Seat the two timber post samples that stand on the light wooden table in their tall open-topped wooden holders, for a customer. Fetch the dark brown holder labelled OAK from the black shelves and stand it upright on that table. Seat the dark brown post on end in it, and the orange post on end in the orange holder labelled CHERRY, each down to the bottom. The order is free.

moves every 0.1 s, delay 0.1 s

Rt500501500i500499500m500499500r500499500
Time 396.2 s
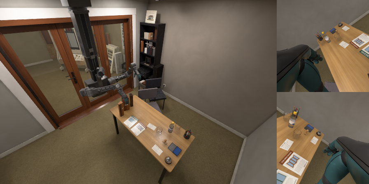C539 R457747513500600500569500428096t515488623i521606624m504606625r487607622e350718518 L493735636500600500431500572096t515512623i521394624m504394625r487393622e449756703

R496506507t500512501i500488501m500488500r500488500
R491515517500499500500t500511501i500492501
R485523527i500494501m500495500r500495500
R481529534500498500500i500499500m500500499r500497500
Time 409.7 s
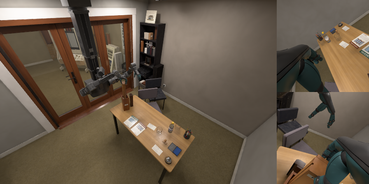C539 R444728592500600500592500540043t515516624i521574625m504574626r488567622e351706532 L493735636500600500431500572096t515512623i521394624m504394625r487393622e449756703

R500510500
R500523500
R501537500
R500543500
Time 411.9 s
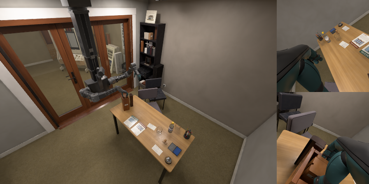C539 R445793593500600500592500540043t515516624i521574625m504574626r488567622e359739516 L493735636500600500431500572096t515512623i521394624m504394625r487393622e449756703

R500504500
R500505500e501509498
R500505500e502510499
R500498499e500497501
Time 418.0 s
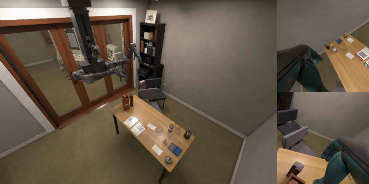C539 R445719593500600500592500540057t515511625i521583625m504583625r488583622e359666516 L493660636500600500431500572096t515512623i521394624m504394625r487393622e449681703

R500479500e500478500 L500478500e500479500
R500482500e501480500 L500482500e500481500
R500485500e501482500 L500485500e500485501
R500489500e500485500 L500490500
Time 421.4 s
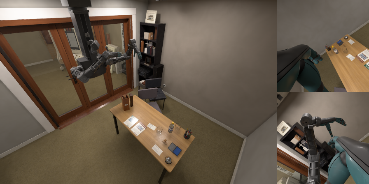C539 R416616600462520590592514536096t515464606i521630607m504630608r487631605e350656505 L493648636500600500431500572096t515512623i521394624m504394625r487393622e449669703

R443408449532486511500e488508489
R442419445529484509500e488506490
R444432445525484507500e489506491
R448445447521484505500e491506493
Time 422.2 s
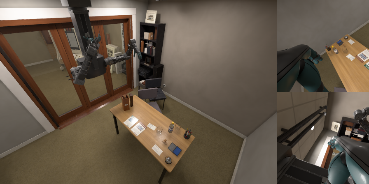C539 R374560559434457561569497572096t515464606i521630607m504630608r487631605e341660497 L493648636500600500431500572096t515512623i521394624m504394625r487393622e449669703

R493495492
hold
hold
R492507489500494498500t500503503i500496503m500496503r500496503
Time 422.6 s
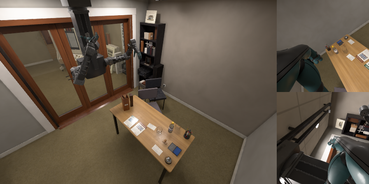C539 R371558555432455557567494574096t515464606i521630607m504630608r487631605e340661497 L493648636500600500431500572096t515512623i521394624m504394625r487393622e449669703

R482514476500489496500t500510509i500488510m500488510r500488510
R476519466500484495500t500512510m500488510
R472521463499482493500i500490508m500495504r500493506
R471522461499481493500t500505504i500497502m500498501r500496503
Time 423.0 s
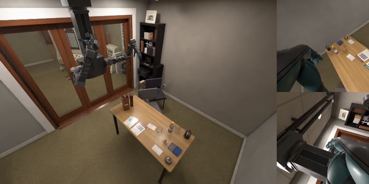C539 R363564544421458545553491584096t515473615i521619616m504619618r487620614e341665497 L493648636500600500431500572096t515512623i521394624m504394625r487393622e449669703

R470523460500481493500t500503501i500495502m500496501e500513499
R470523460500481492500t500495496i500499500m500497502e495511497
R470522460500481492500t500498499e493509496
R469522461499480492500t500501501i500501500e497511499
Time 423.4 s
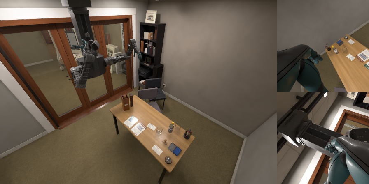C539 R350574527408467523528487595096t515474615i521615618m504617619r488617616e341672497 L493648636500600500431500572096t515512623i521394624m504394625r487393622e449669703

R469523460499480492500t500502501e499512500
R469522461499480492500t500503502i500501500
R469522460500481493500t500514505i500492504m500495502
R469522461500481493500t499500500i500499500m500500501
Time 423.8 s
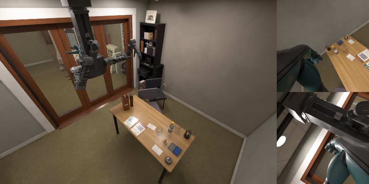C539 R338583509403477497500486599096t515477617i521616618m504616619r488617616e340677496 L493648636500600500431500572096t515512623i521394624m504394625r487393622e449669703

R468522461499480493500t500498499i500501499m500501500
R468522461499480492500
R468522461500480492500
R468522461500481493500
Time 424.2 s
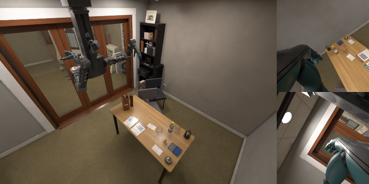C539 R325593492405487471472488595096t515478618i521615618m504616620r488617616e339684497 L493648636500600500431500572096t515512623i521394624m504394625r487393622e449669703

R468522460499481493500
R467522460499481493500
R467521460500480493500e495516502
R467522461500480493500e493516501
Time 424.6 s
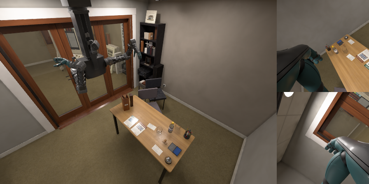C539 R312603474416495446447493584096t515478618i521616618m504617620r488617616e338691498 L493648636500600500431500572096t515512623i521394624m504394625r487393622e449669703

R467521462499481493500e492515501
R472518467499484494500e495512502
R479513475500488495500e495509501
R489507486500493497500e498505501
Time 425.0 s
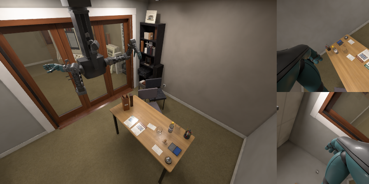C539 R301611458431502428428499569096t515478618i521616618m504617620r488617616e335697499 L493648636500600500431500572096t515512623i521394624m504394625r487393622e449669703

R495502495
hold
hold
hold
B500502504
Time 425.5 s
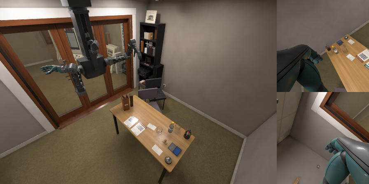C539 R299613456434503425425500566096t515478618i521616618m504617620r488617616e334699499 L493648636500600500431500572096t515512623i521394624m504394625r487393622e449669703

B500505510
B500508517
B500512525
B500516532
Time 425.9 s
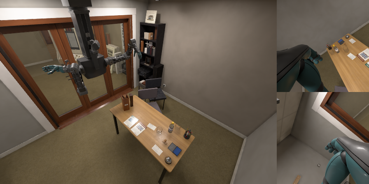C539 R304613456436503423423500564096t515478618i521616618m504617620r488617616e339699500 L494648641500600500429500571096t515512623i521394624m504394625r487393622e448669707

B501520539
B502523545
B503527552
B504531558
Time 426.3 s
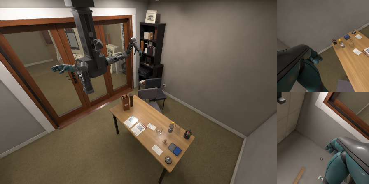C539 R327613459444503417417500556096t515478618i521616618m504617620r488617616e357699506 L496648663500600500422500563096t515512623i521394624m504394625r487393622e443669724

B506535564
B508539569
B511542573
B514545577
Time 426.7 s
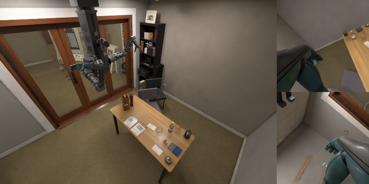C539 R367613468460503408408500540096t515478618i521616618m504617620r488617616e387698520 L496648700500600500412500548096t515512623i521394624m504394625r487393622e434669750

B518547580
B522548583
B525549586
B529549588
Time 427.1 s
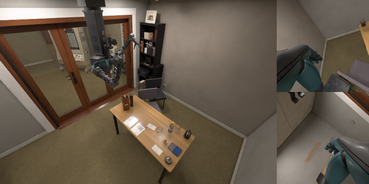C539 R418613490482503402402500518096t515478618i521616618m504617620r488617616e426698545 L492648744500600500404500527096t515512623i521394624m504394625r487393622e420669779

B533548589
B536546589
B539544589
B542541588
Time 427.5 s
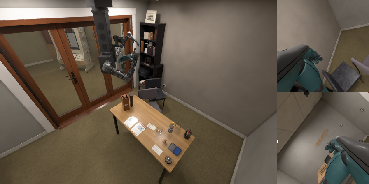C539 R473613525507503400400500493096t515478618i521616618m504617620r488617616e467698580 L480648789500600500400500501096t515512623i521394624m504394625r487393622e401669805

B543537586
B543533584
B543529582
B543525578
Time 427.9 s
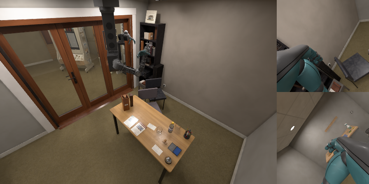C539 R521613567532503405405500468096t515478618i521616618m504617620r488617616e502698619 L463648825500600500403500477096t515512623i521394624m504394625r487393622e382669821

B541521574
B538517570
B535513566
B532510560
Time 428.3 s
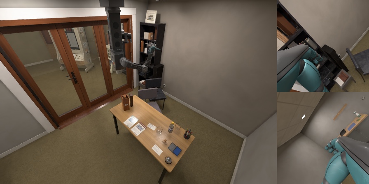C539 R556613609551503414414500449096t515478618i521616618m504617620r488617616e526698656 L443648848500600500410500456096t515512623i521394624m504394625r487393622e366669827

B529508554
B526506547
B522504541
B518503534
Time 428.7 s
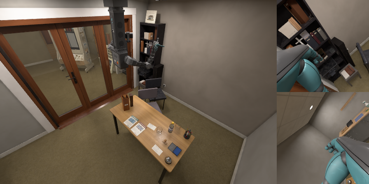C539 R577613641564503424424500436096t515478618i521616618m504617620r488617616e539699682 L427648860500600500418500442096t515512623i521394624m504394625r487393622e354669826

B514502528
B510501520
B506500513
hold
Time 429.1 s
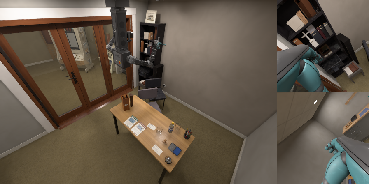C539 R586613658571503429429500429096t515478618i521616618m504617620r488617616e545699696 L418648864500600500423500436096t515512623i521394624m504394625r487393622e349669824

B502500504
B504500509
B507501517
B511501524
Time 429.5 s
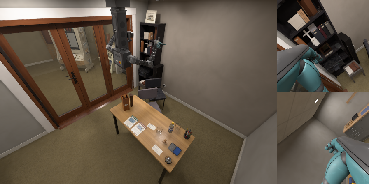C539 R588613662572503431431500428096t515478618i521616618m504617620r488617616e546699699 L416648864500600500425500434096t515512623i521394624m504394625r487393622e347669823

B515500531
B518500538
B521500545
B525499551
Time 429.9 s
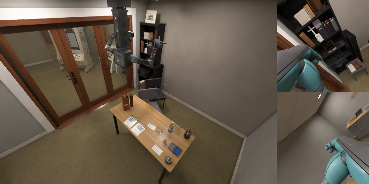C539 R595613679578503437437500422096t515478618i521616618m504617620r488617616e550699713 L407648866500600500430500428096t515512623i521394624m504394625r487393622e342669819

B529498556
B533497562
B536494567
B539492572
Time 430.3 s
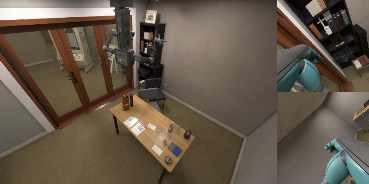C539 R605613713587503450450500413096t515478618i521616618m504617620r488617616e556699739 L391648868500600500443500418096t515512623i521394624m504394625r487393622e334669811

B542490575
B545486579
B547482582
B548479585
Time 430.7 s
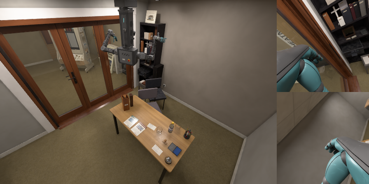C539 R615613760595503470470500405096t515478618i521616618m504617620r488617616e562699775 L372648865500600500461500408096t515512623i521394624m504394625r487393622e329669798

B549476587
B549471589
B548467589
B546465589
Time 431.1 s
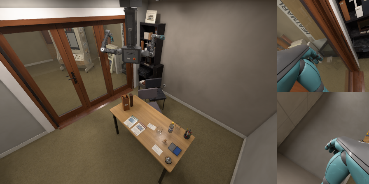C539 R619613814600503494494500400096t515478618i521616618m504617620r488617616e563699816 L358648856500600500485500401096t515512623i521394624m504394625r487393622e332669780

B543462589
B539459588
B536458586
B533458584
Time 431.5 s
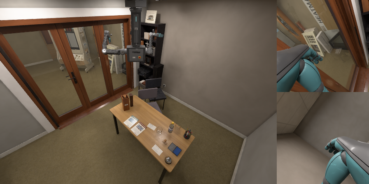C539 R614613865598503520520500402096t515478618i521616618m504617620r488617616e560699853 L351648840500600500511500401096t515512623i521394624m504394625r487393622e345669760

B529458581
B525459578
B520460574
B516462570
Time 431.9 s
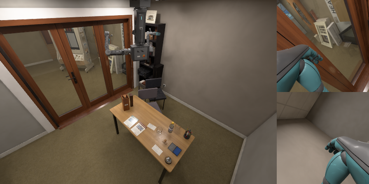C539 R601613907591503542542500409096t515478618i521616618m504617620r488617616e552699882 L351648820500600500534500406096t515512623i521394624m504394625r487393622e364669741

B514465565
B511468560
B508471554
B506475548
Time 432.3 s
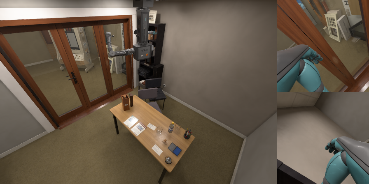C539 R586613934581503558558501419096t515478618i521616618m504617620r488617616e542699900 L357648801500600500551500414096t515512623i521394624m504394625r487393622e385669726

B504478542
B502482536
B502486529
B502489522
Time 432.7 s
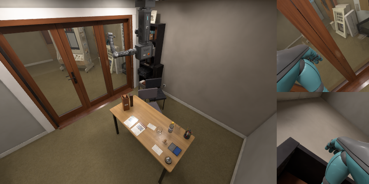C539 R574613948573503568568500427096t515478618i521616618m504617620r488617616e535699909 L363648788500600500562500421096t515512623i521394624m504394625r487393622e401669717

B501493514
B500496507
hold
hold
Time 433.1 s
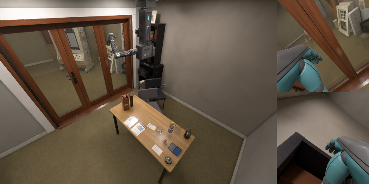C539 R569613952570503571572500430096t515478618i521616618m504617620r488617616e532699911 L366648783500600500565500424096t515512623i521394624m504394625r487393622e407669713

hold
hold
R511502509
R521503519500499500500
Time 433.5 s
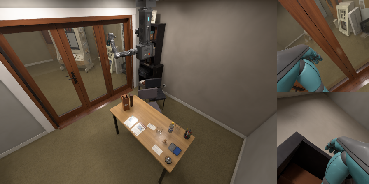C539 R570613952570503572572500430096t515478618i521616618m504617620r488617616e532699911 L366648783500600500565500424096t515512623i521394624m504394625r487393622e407669714

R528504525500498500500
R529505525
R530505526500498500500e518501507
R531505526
